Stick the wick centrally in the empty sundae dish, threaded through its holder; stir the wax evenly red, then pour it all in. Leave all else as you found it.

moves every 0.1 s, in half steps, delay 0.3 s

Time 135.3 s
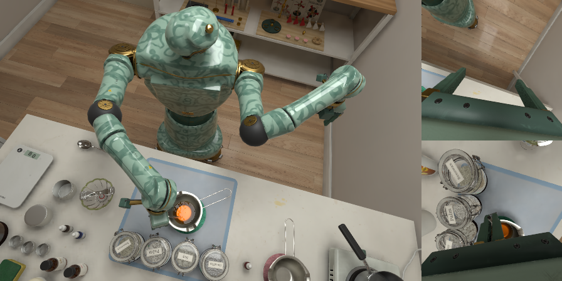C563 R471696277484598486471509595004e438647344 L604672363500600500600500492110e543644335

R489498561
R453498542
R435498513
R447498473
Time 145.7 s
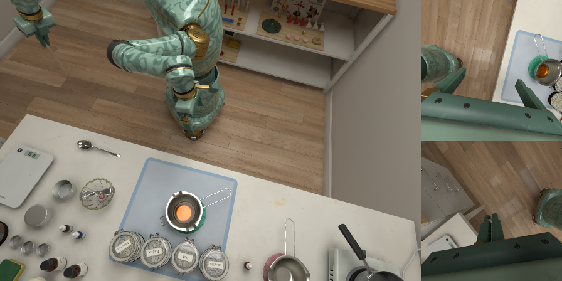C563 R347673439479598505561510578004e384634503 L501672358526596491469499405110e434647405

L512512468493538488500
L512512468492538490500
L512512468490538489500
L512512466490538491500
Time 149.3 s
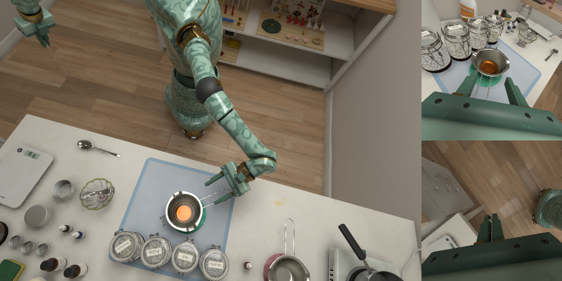C563 R347673439479598505561510579004e384634503 L515698299424555464457500590060e511650372

hold
hold
hold
L500498502
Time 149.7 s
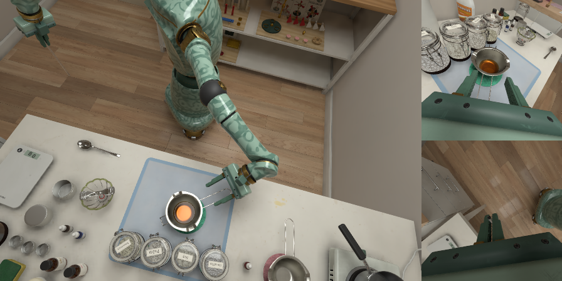C563 R347673439479598505561510578004e384634503 L515699299424555465458500591060e512651372

hold
hold
L500498500
hold
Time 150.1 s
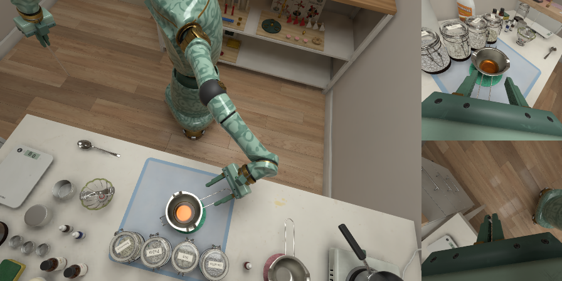C563 R347673439479598505561510578004e384634503 L515699299424555465458500591060e512650372

hold
L500508500
L499522498500500500495
L496542493500498500500
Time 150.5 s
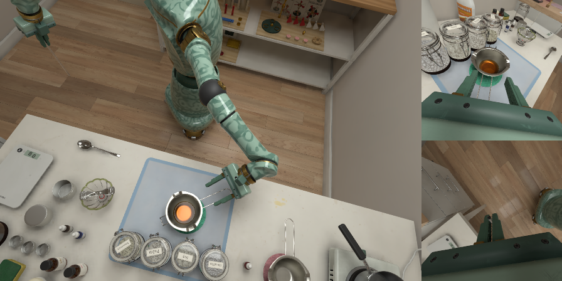C563 R347673439479598505561510578004e384634503 L515699299424555465458500591060e512651372

L492558490
L490558489
L488546491
L489534493
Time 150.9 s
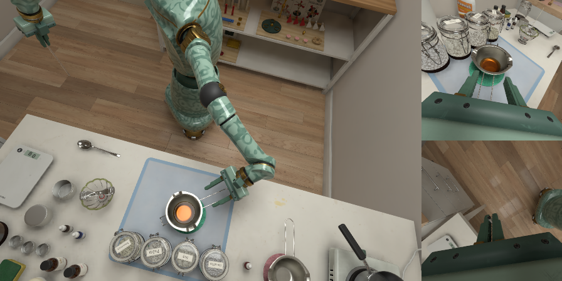C563 R347673439479598505561510578004e384634503 L514707297424555465458500591055e513655372

L491524496
L496514499
hold
hold
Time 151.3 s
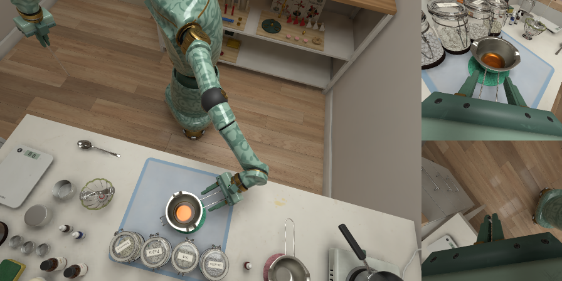C563 R347673439479598505561510578004e384634503 L512715295424555464457500591055e514660371

L500498500500500500460
L500498500500500500460
L500498500500500500460
L501498502500500500490
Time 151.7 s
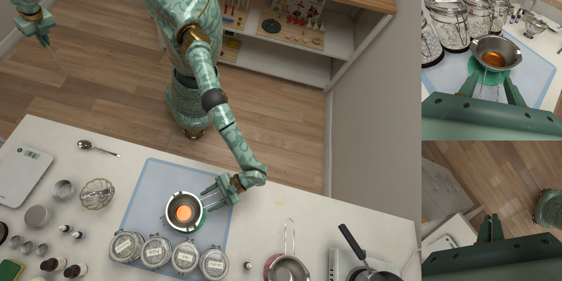C563 R347673439479598505561510578004e384634503 L511715295424555464457500590046e514660371

L501498502500500500490
L500498500500500500490
L500498500
hold
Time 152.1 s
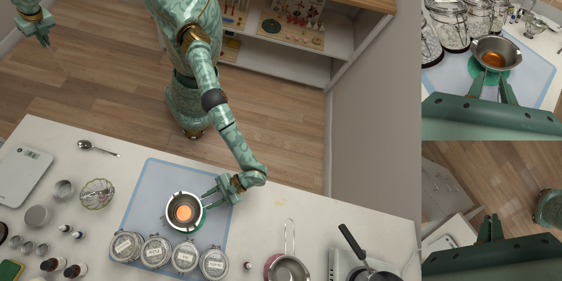C563 R347673439479598505561509578004e384634503 L511715295424555465457500590033e514660371

hold
hold
hold
L501490502
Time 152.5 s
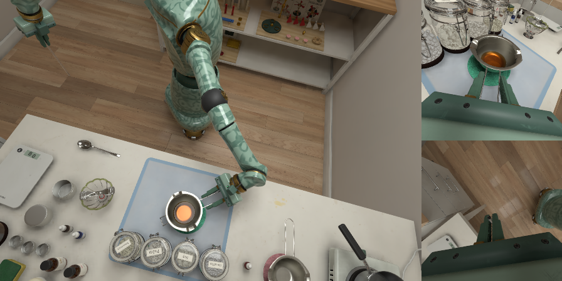C563 R347673439479598505561510578004e384634503 L511715295424555465458500591033e515660371

L500478502
L500458500
L500440500
L500426502
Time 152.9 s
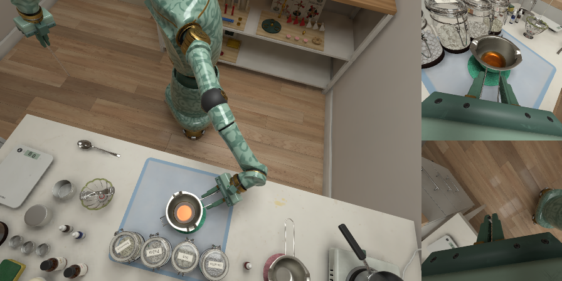C563 R347673439479598505561509578004e384634503 L511714295425555465457500590033e514659371

L499418504
L492418506
L481422512
L459434523498502501500
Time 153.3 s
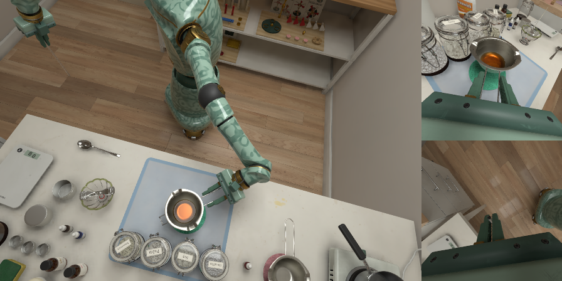C563 R347673439479598505561509578004e384634503 L511700295425556465457500590033e511652372

L440446535498504501500
L425464546500506500500
L420476549500508500500
L418484550500508502500
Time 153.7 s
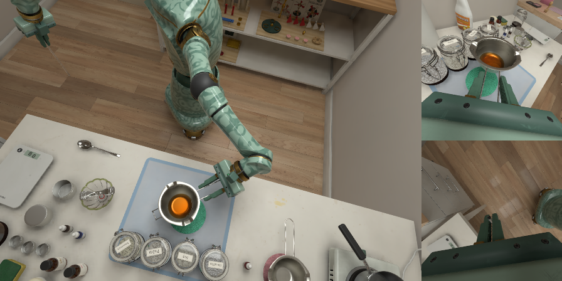C563 R347673439479598505561509578004e384634503 L504687300424555465458501591033e500640374

L416484552501508502500
L416484552502508500500
L418484550500508500500
L416486552500506502500
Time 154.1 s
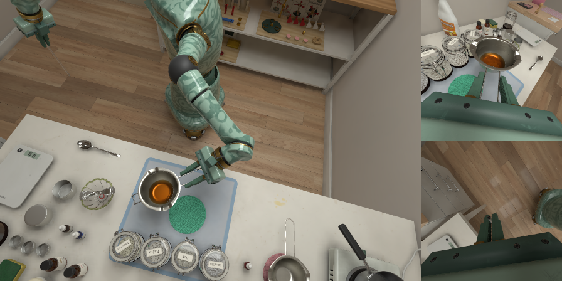C563 R347673439479598505561509578004e384634503 L487683309423555468462500593033e484629379

L416486552501506502500
L416486552502508500500
L416484552500508500500
L416484552500508502500
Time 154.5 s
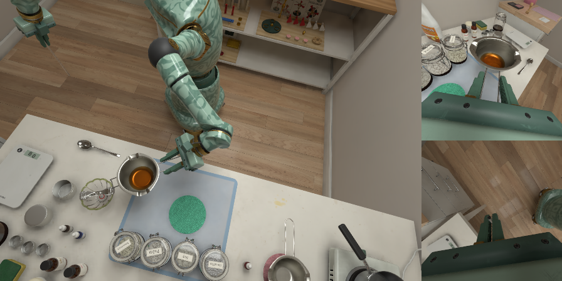C563 R347673439479598505561509578004e384634503 L470679319422555471466500594033e470623388

L418486552500508502500
L418486550501508502500
L418484550502506500500
L418482552500506500500
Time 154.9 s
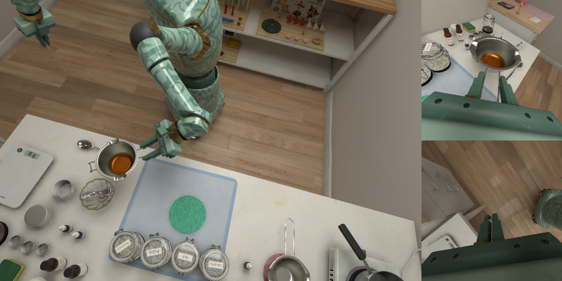C563 R347673439479598505561509578004e384634503 L452676330420555475470501595033e457619399

L420484551500506502500
L430486545
L444488536500504502500
L461490526
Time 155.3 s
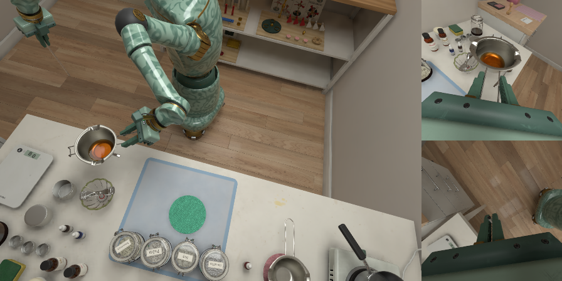C563 R347673439479598505561509578004e384634503 L435673340420555478474500597033e445620411

L475492517
L490496508
hold
hold
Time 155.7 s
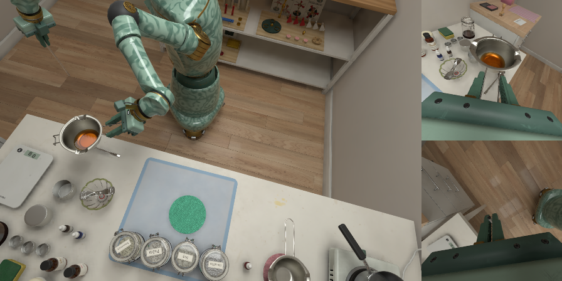C563 R347673439479598505561509578004e384634503 L426672345419555479476500597033e439621419

hold
L502500499503500503500
L503506495505500503500
L505516489511502505500
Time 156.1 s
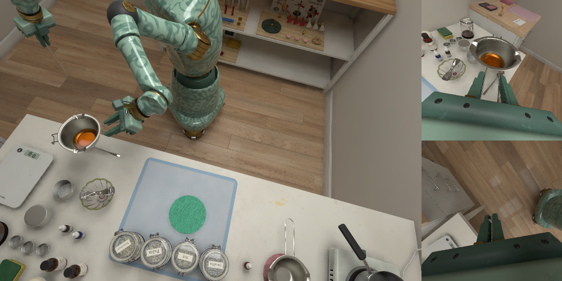C563 R347673439479598505561509578004e384634503 L425672345419555480476500597033e439621419

L504524482517502506500
L506534475522502510500
L507540471524500510500
L509544469526500510500
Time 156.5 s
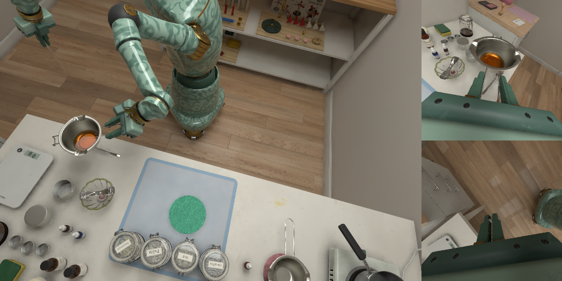C563 R347673439479598505561510578004e384634503 L426675343418555485477492597033e441622414

L510544467527502508500
L510546467529502509500
L508544465528502511500
L507540469524500510500
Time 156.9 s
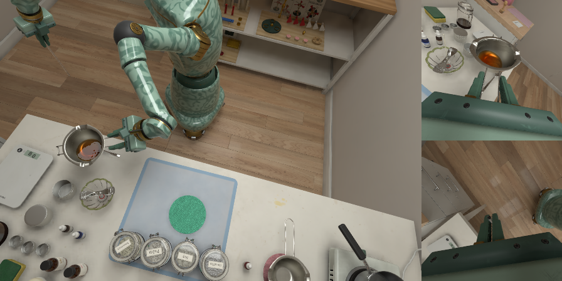C563 R347673439479598505561510578004e384634503 L427685336414551496479472594033e447628400

L508530475523500508500
L506516485519500507500
L505504489517500506500
L504498493517500506500
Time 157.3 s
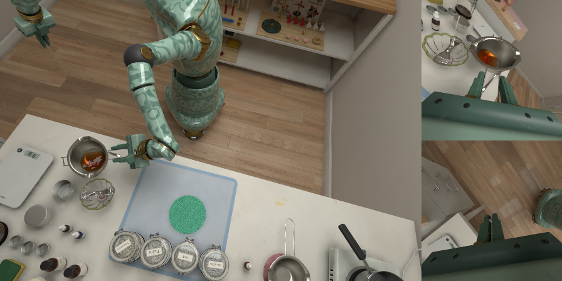C563 R347673439479598505561510579004e384634503 L429693330411546507483454587033e454637388

L504494493519500505500
L504492493519498505500
L503494495518498504500
L501494494517500506500
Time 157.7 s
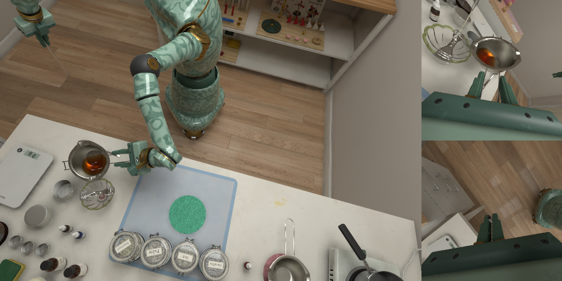C563 R347673439479598505561510578004e384634503 L429694328410541513485442580033e458641384

L501494494519500507500
L504494493518500504500
L503492495518500504500
L503492495517500506500
